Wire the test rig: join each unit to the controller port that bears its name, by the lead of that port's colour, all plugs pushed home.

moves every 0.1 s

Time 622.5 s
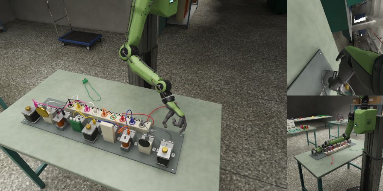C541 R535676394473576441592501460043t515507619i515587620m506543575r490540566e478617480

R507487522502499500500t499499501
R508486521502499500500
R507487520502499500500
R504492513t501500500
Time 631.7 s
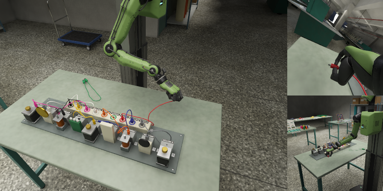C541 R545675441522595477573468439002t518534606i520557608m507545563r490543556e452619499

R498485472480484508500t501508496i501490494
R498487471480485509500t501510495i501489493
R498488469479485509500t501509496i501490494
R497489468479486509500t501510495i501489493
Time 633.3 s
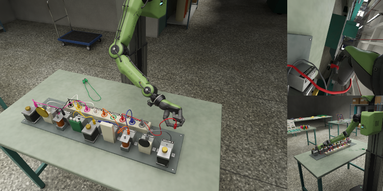C541 R536662383509538408600501510002t518534606i519557608m507545563r490543556e465612475

hold
R501500500
hold
B505500495
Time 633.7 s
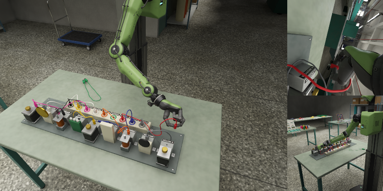C541 R536662383508538408600501509002t518534606i520557608m507545563r490543556e465612475

B517500483
B532499471
R501502498 B542499467
B542500470
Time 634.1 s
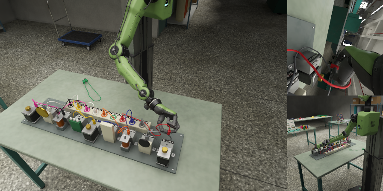C541 R527662372499538407600501499002t518534606i520557608m507545563r490543556e466612472

B531500478
B514501490
R497496504
R498496504499500500500
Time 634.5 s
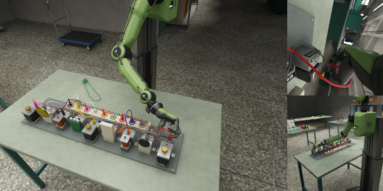C541 R527662368496538407600501496002t518534606i520557608m507545563r490543556e469612469

R500499502
hold
hold
hold
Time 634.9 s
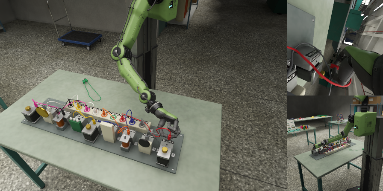C541 R527662368496538407600501496002t518534606i520557608m507545563r490543556e468612469

hold
hold
hold
R498513499500500497500 B500500500
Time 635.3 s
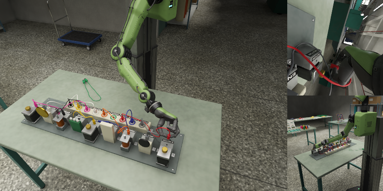C541 R526662368496537407600501496002t518534606i520557608m507545563r490543556e468612469

R495524499500500494500
R496522500
R499513500500501499500
R500508500
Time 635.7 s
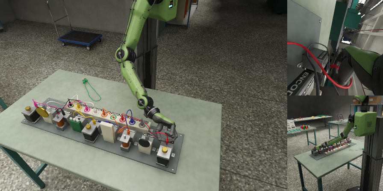C541 R525671368497538407600496495002t518534606i520557608m507545563r490543556e474616470

R500504500
R500502500
hold
hold
R501500501
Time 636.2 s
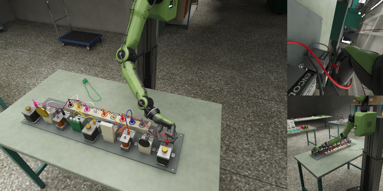C541 R525671368497538407600496495002t518534606i520557608m507545563r490543556e475616470

R502501501500500499500
R502502501
R501503500
R500503500
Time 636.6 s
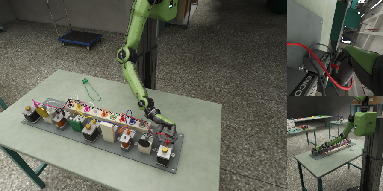C541 R525673368497538407600495495002t518534606i520557608m507545563r490543556e476617470

R499504500
R499504500
R500504500500501501500
R500504500t501509496i501490495
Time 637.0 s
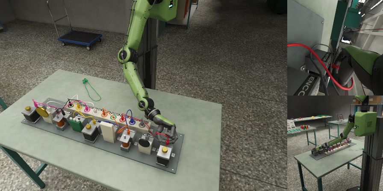C541 R525673368497537407600495494002t517534606i520557608m507545563r490543556e477617470

R499504501500500500500t501511495i501488494
R499504502t502513493i502487492
Rt502514493i502485491
R499503501t503516492i503484490
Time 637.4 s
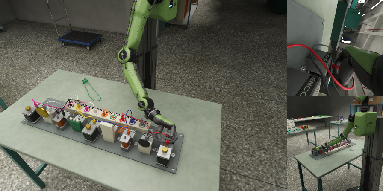C541 R525674369497537407600495495002t516534606i519557608m507545563r490543556e477617470

Rt504517491
Ri503483489
hold
Rt504519488i503481487
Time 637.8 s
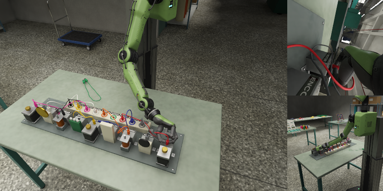C541 R525674369497537407600495495001t516534606i518557608m507545563r490543556e477617470

R498506500t505525484i506476482
R497509500t505525483i506476481
R497511501501501500500t505525483
R497512501
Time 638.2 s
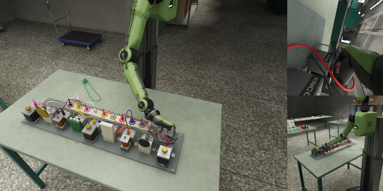C541 R525675369497537407600494495001t515535606i518557608m507545563r490543556e479617470

R496514501501501501500i506475481
R496516501t506525483
R496515501501501501500
R496517501
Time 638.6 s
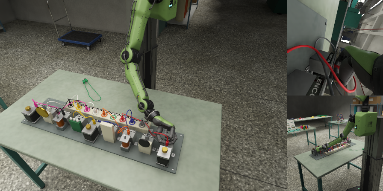C541 R525676369497536407600494494001t513536605i518557609m507545563r490543556e481618470

R496517501502502501500
R496514500
R496509500502501502500
R497505500501500502500
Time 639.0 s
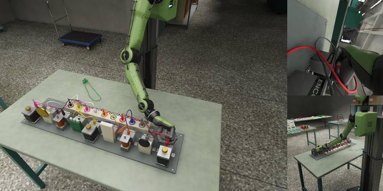C541 R525677369496537407600494494000t513536605i518557609m507545563r490543556e481618470

R497504500
hold
hold
R499503499500500500500
